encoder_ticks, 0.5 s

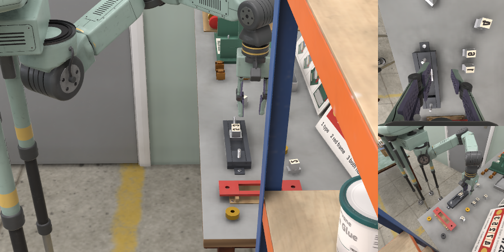R joints -53 108 83 105 71 92 46, 698 -22 863, -1 0 -100, 99 -17 -1, 38. Torso joints 556. Camera 421 -1228 1601, 8 84 -54, 99 -10 -1
1449,3271,2993,3246,2855,3093,2568,38,556

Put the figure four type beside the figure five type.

1499,3234,3034,3013,2915,3124,2868,38,556
